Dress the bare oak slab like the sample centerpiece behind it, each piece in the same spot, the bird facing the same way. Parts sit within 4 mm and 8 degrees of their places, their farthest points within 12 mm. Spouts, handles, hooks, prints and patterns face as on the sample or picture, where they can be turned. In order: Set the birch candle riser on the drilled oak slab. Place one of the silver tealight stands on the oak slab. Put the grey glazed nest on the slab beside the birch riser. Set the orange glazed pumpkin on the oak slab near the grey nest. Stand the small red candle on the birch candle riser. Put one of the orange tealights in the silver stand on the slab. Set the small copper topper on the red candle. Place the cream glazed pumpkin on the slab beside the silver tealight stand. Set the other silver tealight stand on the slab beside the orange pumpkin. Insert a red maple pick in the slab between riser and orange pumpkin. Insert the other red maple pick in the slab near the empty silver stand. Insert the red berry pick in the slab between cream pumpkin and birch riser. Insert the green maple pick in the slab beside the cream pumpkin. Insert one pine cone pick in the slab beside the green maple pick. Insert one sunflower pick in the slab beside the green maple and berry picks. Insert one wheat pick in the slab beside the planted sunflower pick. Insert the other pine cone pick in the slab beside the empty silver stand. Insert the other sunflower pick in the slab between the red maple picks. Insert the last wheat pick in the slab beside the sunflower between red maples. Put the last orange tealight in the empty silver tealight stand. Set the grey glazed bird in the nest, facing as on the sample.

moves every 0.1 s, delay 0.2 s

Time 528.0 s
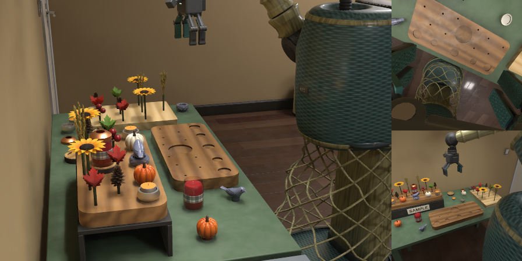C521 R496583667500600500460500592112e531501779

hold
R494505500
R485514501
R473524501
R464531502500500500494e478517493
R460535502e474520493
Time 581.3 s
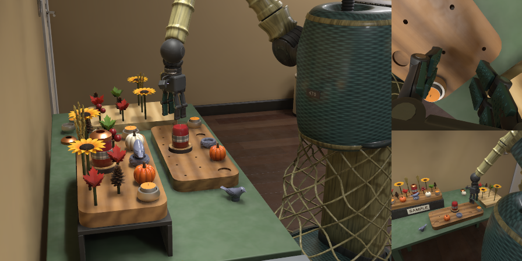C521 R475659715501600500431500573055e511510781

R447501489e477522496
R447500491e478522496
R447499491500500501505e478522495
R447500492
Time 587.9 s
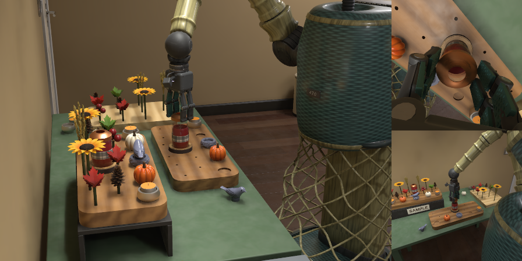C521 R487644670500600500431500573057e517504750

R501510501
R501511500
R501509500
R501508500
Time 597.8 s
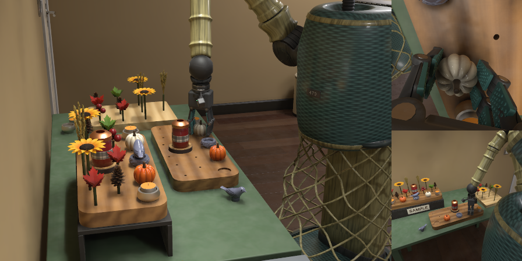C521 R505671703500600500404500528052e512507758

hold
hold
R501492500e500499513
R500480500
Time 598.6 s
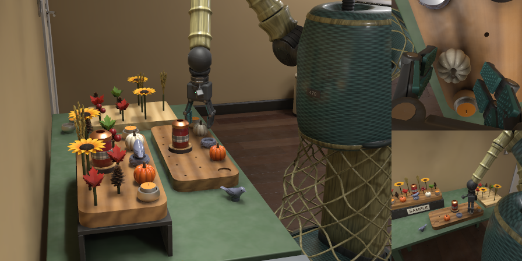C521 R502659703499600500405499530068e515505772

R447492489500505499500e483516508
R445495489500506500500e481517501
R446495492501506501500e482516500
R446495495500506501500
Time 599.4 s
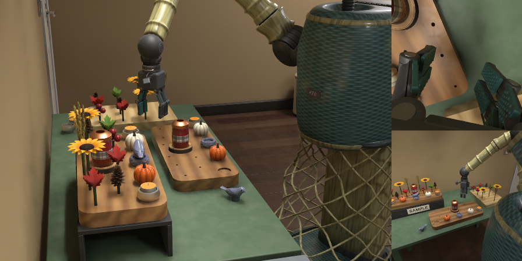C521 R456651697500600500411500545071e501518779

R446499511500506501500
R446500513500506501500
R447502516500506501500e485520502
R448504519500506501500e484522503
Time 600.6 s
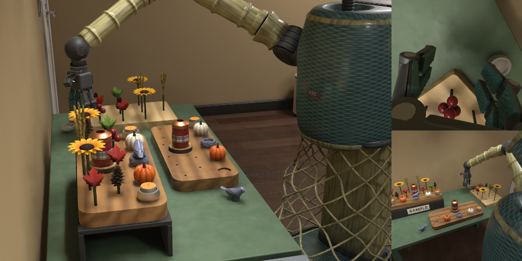C521 R390660724501600500426501567071e480549781

R469519528501505501500e489526500
R480519518501503501500
R490514509
R497506503
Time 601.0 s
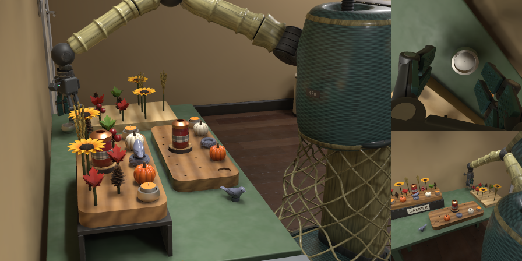C521 R376669736501600500431501572071e475560781

hold
hold
hold
hold
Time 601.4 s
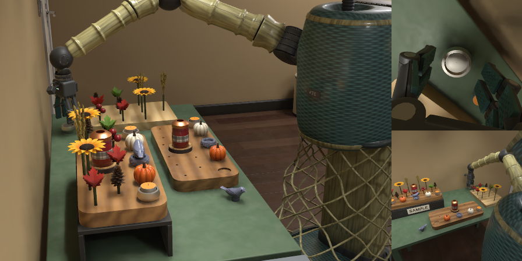C521 R375670737500600500431500572071e475562781

R501499498
hold
R501498499
R501499500
hold
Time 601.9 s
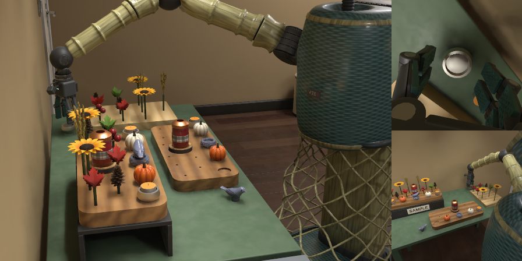C521 R376670737500600500431500572071e475561781

R501501500
R501508500
R501517500
R500520500
R500518500
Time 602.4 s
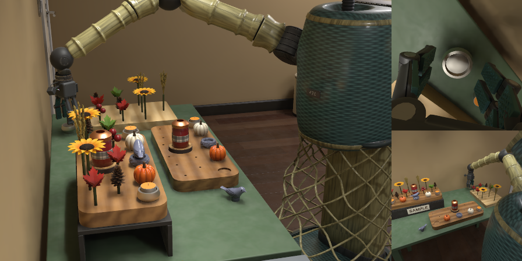C521 R376673737500600500431500572071e474563780

R501512500
R501505500
hold
hold
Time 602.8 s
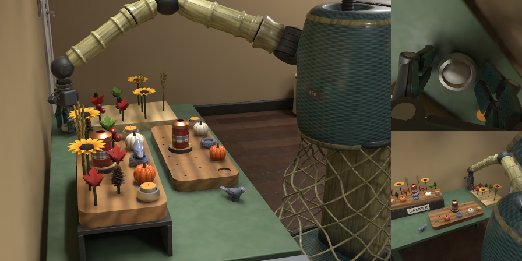C521 R376680737500600500431500572071e473566779

R501500500500501501476
hold
R501499499500500500500
hold
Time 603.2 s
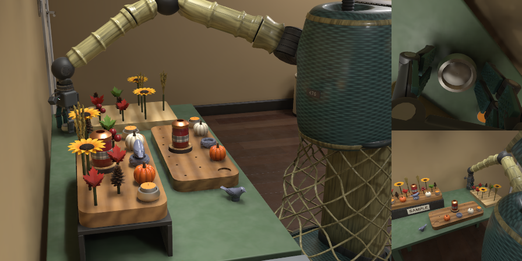C521 R376680737500600500432500573057e473566780

hold
hold
R500498500500500500492
hold
R501499500
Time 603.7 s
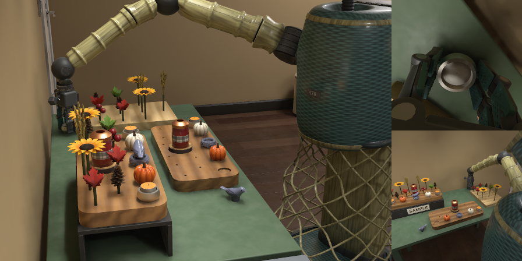C521 R376680737500600500431500573054e473566779

hold
hold
hold
hold
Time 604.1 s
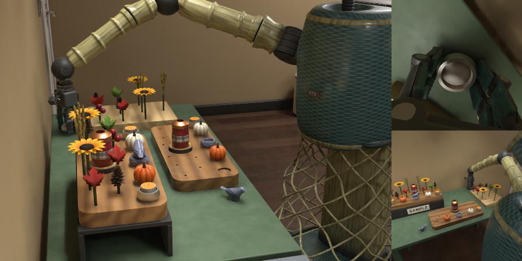C521 R376680737500600500431500573053e473566780

hold
hold
R501498500
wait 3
R500486499
R502473497
R513468487500499500500
R523471475500498500500e510475502
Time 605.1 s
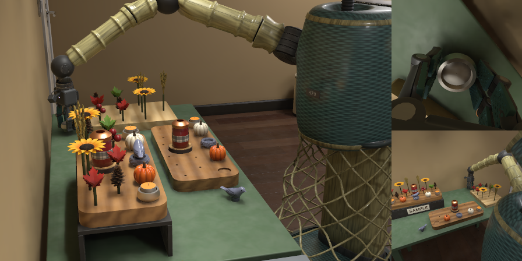C521 R376675737500600500431500573053e474563780

R530476467500497500500e511474498
R534481463500497500500e510475493
R535484462500498499500e511475490
R535484462500497499500e510477488
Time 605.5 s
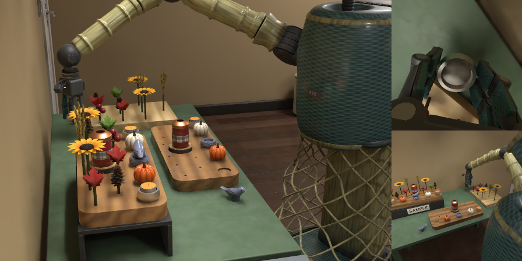C521 R388665724499600500429499570053e479551779

R536485461500497500500e510478487
R537485461500497500500e511478486
R538487462500497499500e510480485
R538489463500497499500e510482485
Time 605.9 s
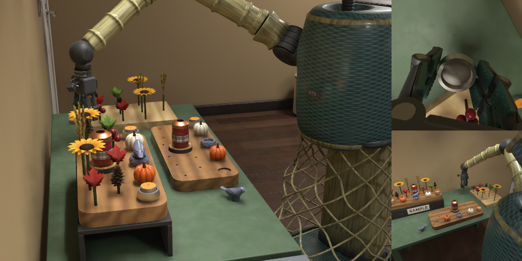C521 R404658707499600500426499567053e484540773

R539491464500497499500e511482484
R540492464500497500500e511483483
R541494464500497500500
R542495465
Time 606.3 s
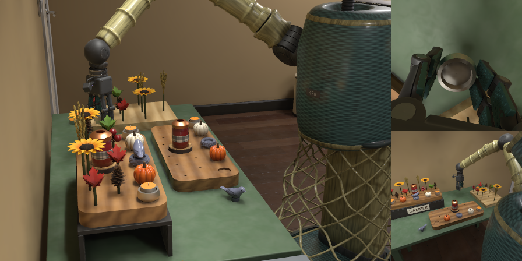C521 R421654691499600501423499564053e489532766

R542496466499498499500
R542498467499497499500e509488481
R543499467500497499500e509490480
R543500467500497500500e511489477
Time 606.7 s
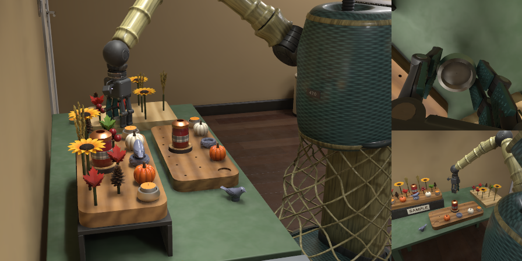C521 R440653676500600500420500561053e494525756

R543499467500497500500e512489476
R543498467499497500500
R543499467499497499500
R543500467500497499500
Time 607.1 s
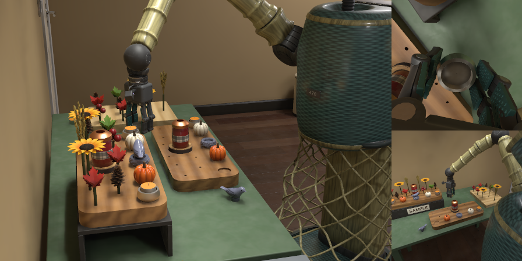C521 R459653662499600500418499557053e500520745

R543500467500497499500e513494473
R543499467500497500500e513495474
R543499468499497500500
R543501468499497500500
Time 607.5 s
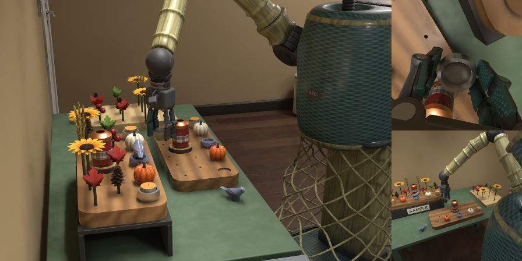C521 R478653647499600501415499553053e506517733

R544502469500497500500
R545503471500497499500
R546506474500498499500e515499473
R547510478500497500500e516500472
